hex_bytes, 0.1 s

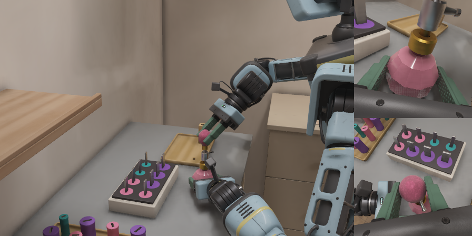R 83 481 1065, -68 69 -25, -35 0 94, 38. L 87 625 1065, -23 27 93, 97 0 24, 75. Base. Camera 660, 0 37 93, 100 0 0

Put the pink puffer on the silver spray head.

7F17FF814800800800B2080080080080080080068C800800800
